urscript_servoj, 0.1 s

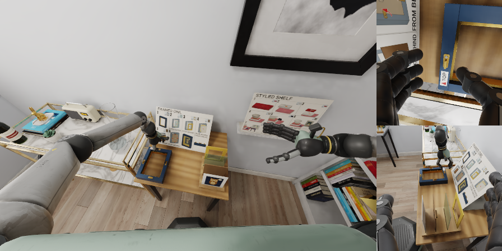R joints -36 62 46 116 -67 43 125, 399 -326 428, 30 89 -34, 95 -30 7, 126, tips 0 -75 145, 23 74 147, 0 74 147, -23 74 147. L joints 61 27 -83 62 -61 -22 103, 629 192 83, 17 -4 -98, -96 22 -18, 46, tips 0 33 145, 23 -31 147, 0 -31 147, -23 -31 147. Torso joints 906. Base. Camera 133 -4 842, 66 -2 -75, -3 -100 0
servoj([-0.6233, 1.0845, 0.7956, 2.0239, -1.1744, 0.7527, 2.1808]) # right
rq_move(0) # right
set_thumb([0.000, -0.075, 0.145]) # right
set_index([0.023, 0.074, 0.147]) # right
set_middle([0.000, 0.074, 0.147]) # right
set_ring([-0.023, 0.074, 0.147]) # right
servoj([1.0633, 0.4718, -1.4400, 1.0825, -1.0609, -0.3850, 1.8003]) # left
rq_move(163) # left
set_thumb([0.000, 0.033, 0.145]) # left
set_index([0.023, -0.031, 0.147]) # left
set_middle([0.000, -0.031, 0.147]) # left
set_ring([-0.023, -0.031, 0.147]) # left
set_torso([0.906])
set_base([0.000, 0.000, 0.0000])

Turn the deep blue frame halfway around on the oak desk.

servoj([1.0540, 0.4677, -1.4436, 1.0677, -1.0450, -0.3825, 1.7870]) # left
rq_move(164) # left
set_thumb([0.000, 0.032, 0.144]) # left
set_index([0.023, -0.030, 0.147]) # left
set_middle([0.000, -0.030, 0.147]) # left
set_ring([-0.023, -0.030, 0.147]) # left
